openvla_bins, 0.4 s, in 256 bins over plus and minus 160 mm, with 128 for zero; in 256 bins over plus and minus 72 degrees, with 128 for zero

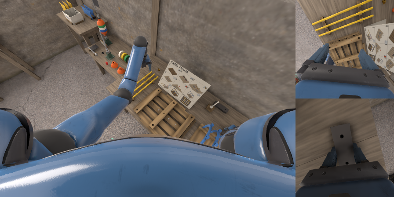R 717 293 912, 22 32 92, 54 75 -39, 50. L -36 -213 778, 2 43 90, 96 -25 10, 94. Base. Head 0 63. Camera 964, 0 -45 -89

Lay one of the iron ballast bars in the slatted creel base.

128 126 124 128 128 128 108 128 128 128 128 128 128 255 128 128 128 128 128
